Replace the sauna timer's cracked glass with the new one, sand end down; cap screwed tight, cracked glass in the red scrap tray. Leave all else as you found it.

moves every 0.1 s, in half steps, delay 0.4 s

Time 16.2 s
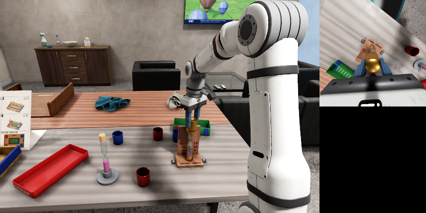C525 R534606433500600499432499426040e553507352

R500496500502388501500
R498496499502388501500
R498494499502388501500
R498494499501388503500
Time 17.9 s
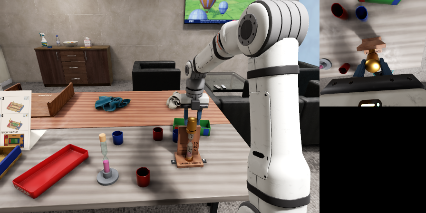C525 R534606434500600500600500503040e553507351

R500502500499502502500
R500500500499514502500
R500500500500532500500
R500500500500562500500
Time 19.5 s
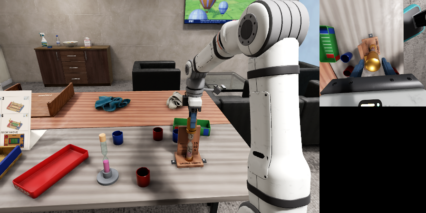C525 R534606434500600500487500401052e553507351

R500500500500610500500
R500500500502612501500
R500500500502612501500
R500500500499610502500
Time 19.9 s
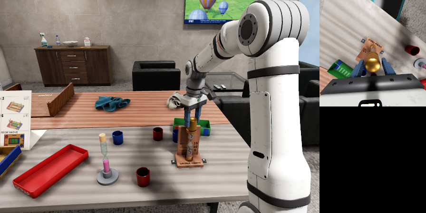C525 R534606434500600500418500442052e553507351

R499500502499610502500
R500500500500612500500
R501500498500612500500
R500500500499612502500
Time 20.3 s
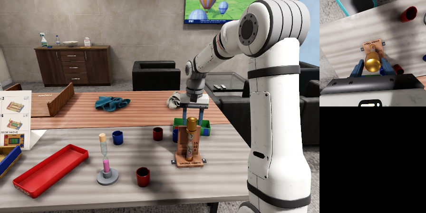C525 R534606433500600500402500520052e553506351

R500500500501610503500
R500500500500610500500
R500500500500612500500
R500500500500612500500
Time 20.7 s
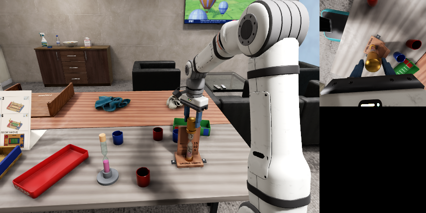C525 R534606433500600500448500585052e553507351

R500500500500610500500
R500500500500606500500
R500500500500598500500
R500500500500574500500
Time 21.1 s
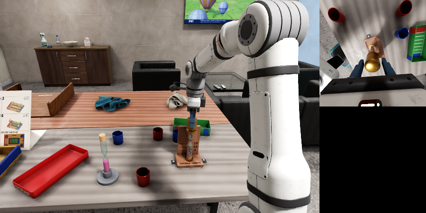C525 R534606434500600500526500596052e553507352

R501500498502548501460
R500500500502524501460
R500498500500510500460
R500498500500506500460
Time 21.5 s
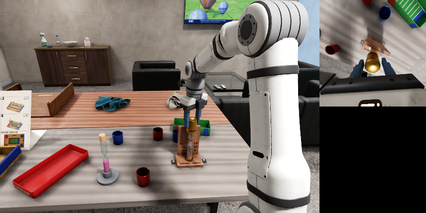C525 R534606434500600500585500553052e553507352

R500500500500502500460
R500500500500488500490
R500500500500468500490
R500500500500438500490
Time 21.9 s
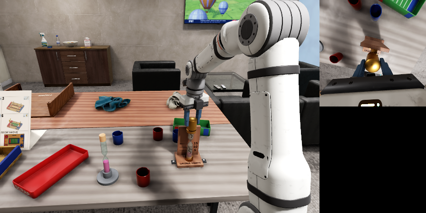C525 R534606434500600500592500538041e553507351

R500500500500412500500
R500500500500398500500
R500498500501392498500
R500498500501388498500
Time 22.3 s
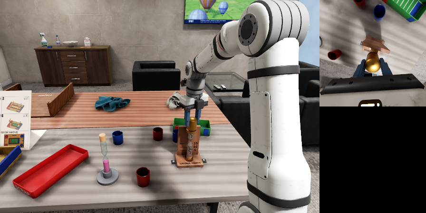C525 R534606434500600500585500552041e553507351

R500498500501388498500
R500498500501388498500
R500498500501388498500
R500498500501388498500
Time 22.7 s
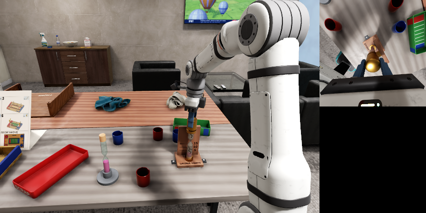C525 R534606434500600500527500596041e553507351

R500498500501388498500
R500498500503388499500
R500498500503388499500
R500498500503388499500
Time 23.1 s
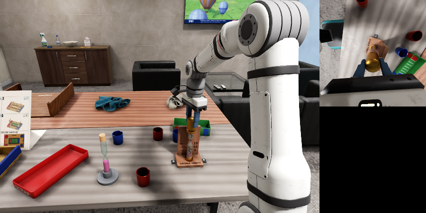C525 R534606434499600499447500585041e553507352

R500498500503388499500
R500496500503388499500
R500496500503388499500
R500496500503388499500
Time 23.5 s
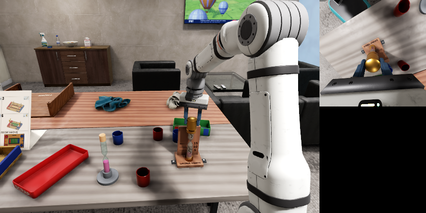C525 R534606434500600499402500519041e553507352

R500496500502388501500
R500496500502388501500
R500496500502388501500
R500496500502388501500
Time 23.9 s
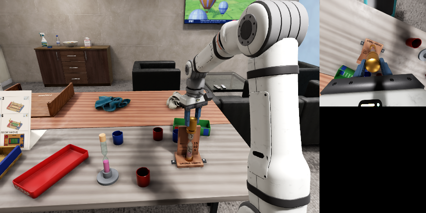C525 R534606434500600499419500441041e553507352

R500496500502388501500
R500496500502388501500
R500494500502390501500
R500494500502390501500
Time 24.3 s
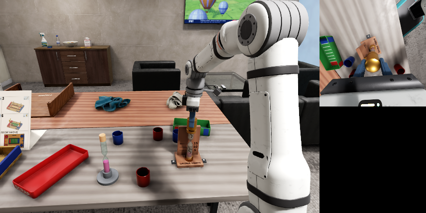C525 R534606434500600499488499401041e553507352

R500494500502388501500
R500494500500392500500
R500494500500402500500
R500494500500426500500
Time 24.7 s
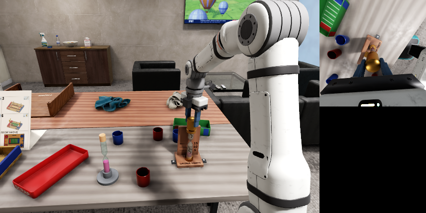C525 R534606434501600500564499423041e553507351

R500500500500452500500
R500500500500476500500
R501500498
hold
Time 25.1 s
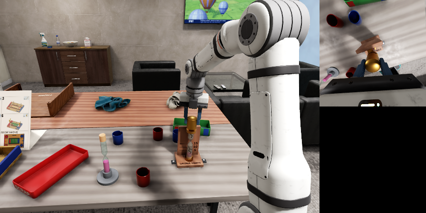C525 R534605434500600500599500487041e553506351

hold
R500484500500504500500
R502466501500510500500
R509438500500520500500
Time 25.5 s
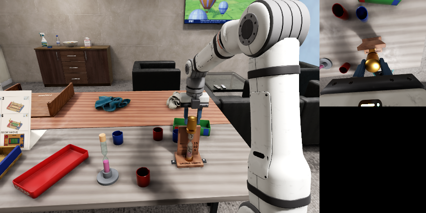C525 R534605434500600500600500503041e553506351

R521422502500528500500
R556436508500532500500
R589464514500534500500
R608488520500532500500
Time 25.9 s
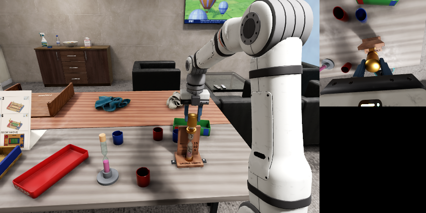C525 R534600434500600500600500498041e553506350

R611498519500530500500
R607508517500532500500
R601522516498534499500
R582542514499536497500
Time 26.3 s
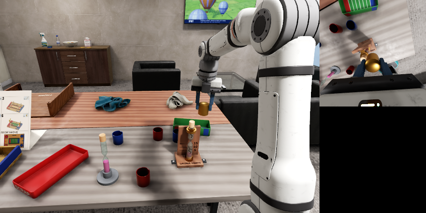C525 R548589436500600500597500474041e557505346

R560558509501538498500
R537572507501540498500
R524582505500540500500
R512588503500540500500
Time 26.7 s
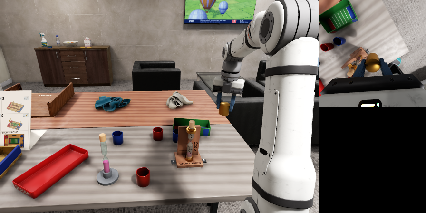C525 R570592440499600499588500452041e562506350

R504592500500538500500
R500594500500538500500
R500596500500540500500
R500596500503540499500
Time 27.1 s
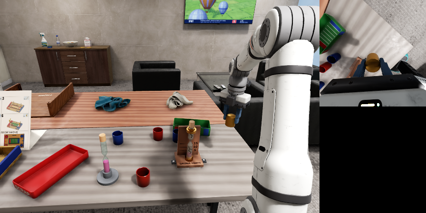C525 R578608441500600499570500428041e566509357

R500594500503538499500
R500586500500534500500
R500576500500530500500
R501554498500522500500
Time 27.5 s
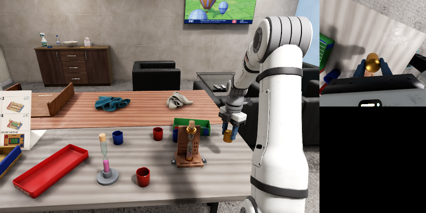C525 R578629441500600499546499411041e567513366

R499534497500512500500
R500522500
R499518502
R500510500
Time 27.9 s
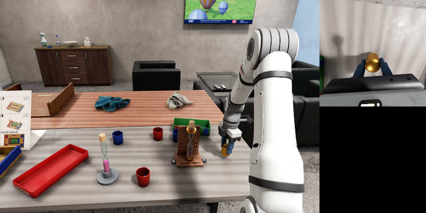C525 R578647441500600500523500403041e569520376

hold
hold
R500502500500500500513
hold
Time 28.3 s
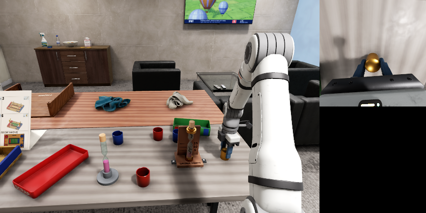C525 R578651441500600500520500402041e569522380

hold
R501502498
hold
hold
R500490500500502500500
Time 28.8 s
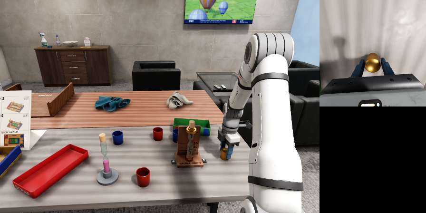C525 R578652441500600500520500402052e569523380

R500476500500506500500
R495454497502512501500
R486426493506520501500
R471410486513526504500
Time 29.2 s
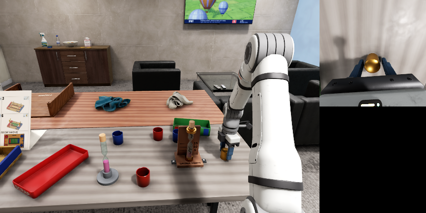C525 R578652441500600500520500402054e569523380

R455406478518528509500
R445412475520528514500
R445418475520526519500
R449426477518526522500
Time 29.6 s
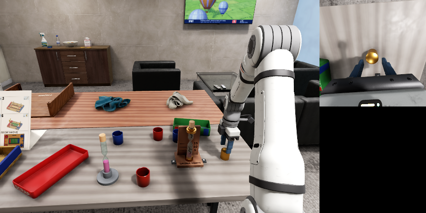C525 R576640440500600503509503400054e568518374

R452432479514524527500
R454438480510524529500
R458444482507524530500
R460450482506524529500
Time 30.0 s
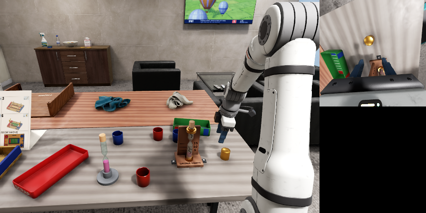C525 R565621435491598519487518402054e564507353

R462456486506524529500
R467460486506524529500
R470466488506524529500
R471470490506524529500
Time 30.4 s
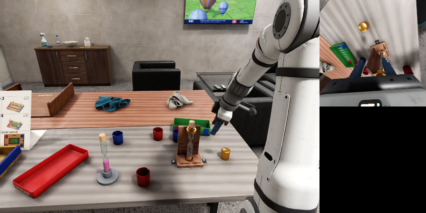C525 R555609431476593529465519408054e562503338

R470472492506524529500
R470476492506524529500
R471480495504522529500
R473488500502516523500
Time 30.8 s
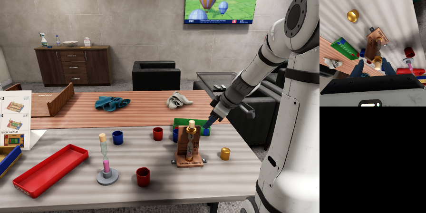C525 R548601428463585538446513417054e561501328

R479502506502508514500
R486510506
R493508505499502502500
R496504503
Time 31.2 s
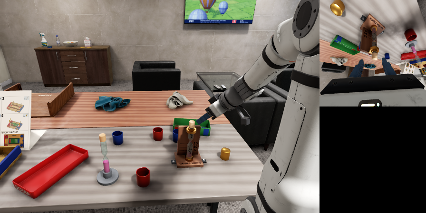C525 R542596427453574548431503428054e560501322

hold
hold
hold
R492510507500500500486
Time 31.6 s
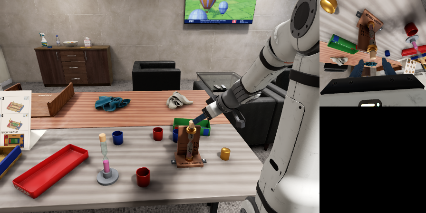C525 R540597428452572550428500430054e560501323

R485520517
R480532523
R477534524
R478530523
R484524519
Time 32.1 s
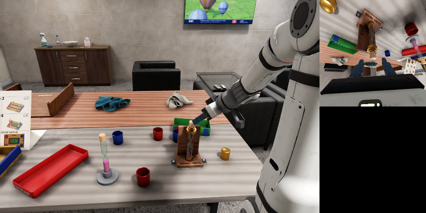C525 R539598428452572550428500430054e560501324

R491512509
hold
hold
R500500500500500500481
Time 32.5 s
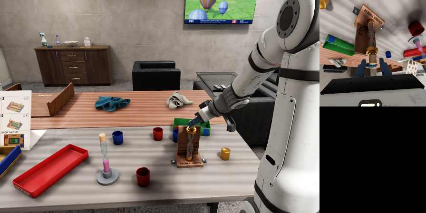C525 R534605433452572549429500430040e560502333

hold
hold
hold
hold
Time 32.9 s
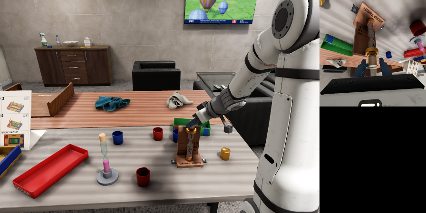C525 R533606434452572549428500430040e560502335

hold
hold
R502500501500500500497
hold
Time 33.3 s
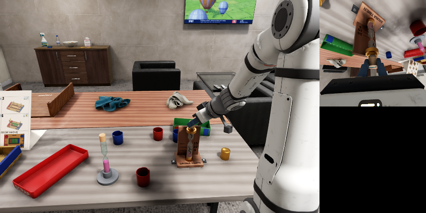C525 R533606435452572549429500430023e560502335

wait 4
R500486500
R500470500
R501448498
R501432498
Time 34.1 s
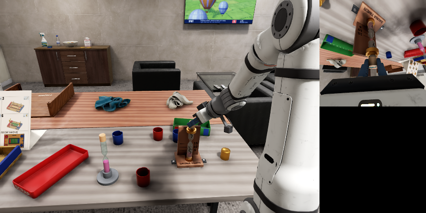C525 R533606435452572549429500430022e560502336

R500416500
R500408500
R500406500
R498406499
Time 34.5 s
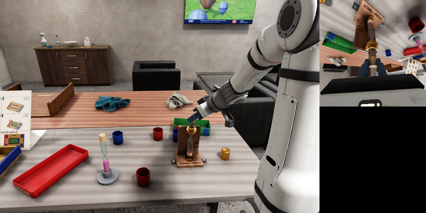C525 R533599435452572549429500430022e560501331

R500406500
R498406499502498501500
R490406497504496497500
R474408494506494492500
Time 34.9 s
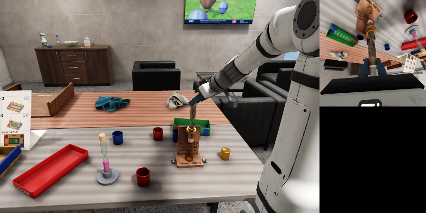C525 R533579435452572549428500430022e560501321

R447430490512488484500
R423456485518482477500
R412478484518478473500
R411490481518478473500
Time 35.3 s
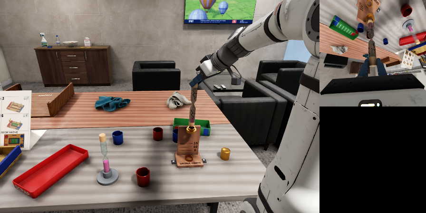C525 R532559434452572550430502429022e560501314

R411500481518478473500
R411502481516476472500
R410506483516476472500
R410510483515476474500
